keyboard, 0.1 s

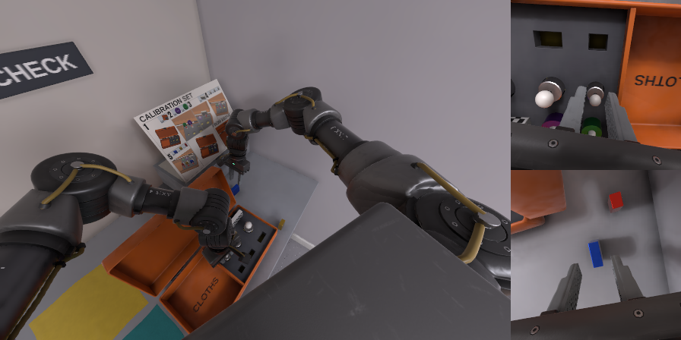R -92 617 495, -13 98 -17, -80 0 60, 40. L -101 634 174, -1 100 0, -69 0 -72, 26. Base. Head -30 48. Camera 709, 0 74 67, 100 0 0

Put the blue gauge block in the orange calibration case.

L> r10
